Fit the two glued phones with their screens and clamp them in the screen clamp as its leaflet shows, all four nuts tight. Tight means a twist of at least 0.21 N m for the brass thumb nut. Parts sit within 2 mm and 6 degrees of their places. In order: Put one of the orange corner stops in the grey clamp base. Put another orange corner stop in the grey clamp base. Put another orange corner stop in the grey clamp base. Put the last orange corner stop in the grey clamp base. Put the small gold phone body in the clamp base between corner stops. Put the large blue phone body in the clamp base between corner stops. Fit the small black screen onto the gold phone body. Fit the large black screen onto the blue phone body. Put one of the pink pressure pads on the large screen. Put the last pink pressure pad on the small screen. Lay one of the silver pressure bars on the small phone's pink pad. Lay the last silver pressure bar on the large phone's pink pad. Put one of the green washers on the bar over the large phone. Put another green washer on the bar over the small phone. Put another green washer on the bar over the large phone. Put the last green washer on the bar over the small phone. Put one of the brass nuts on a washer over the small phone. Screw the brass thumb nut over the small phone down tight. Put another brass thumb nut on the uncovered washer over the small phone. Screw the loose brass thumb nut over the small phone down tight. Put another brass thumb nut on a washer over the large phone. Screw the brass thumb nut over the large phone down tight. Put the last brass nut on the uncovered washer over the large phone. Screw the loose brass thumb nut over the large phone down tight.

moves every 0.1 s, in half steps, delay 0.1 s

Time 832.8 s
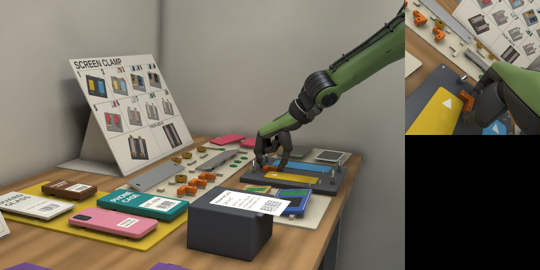C511 R546581554503599510407499537017t515525624i515570626m506544563r490542556e622485531

Rt500496500i500504500
Rt500495500i500504500m500499505r500499504
Rt500497500m500500506r500499505
Rm500500506r500498506
R500500500m500500506r500499505
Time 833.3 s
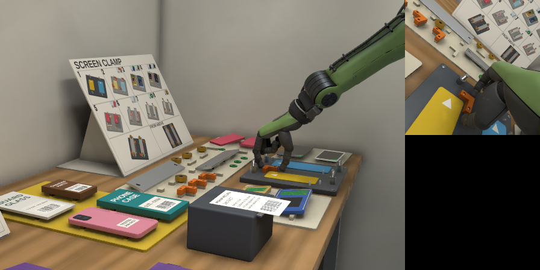C511 R546581554503599510407499537024t515520624i515574626m506544567r490541560e622485531

Rm500499505r500500504
hold
hold
R490476495t500498500i500501500r500500501
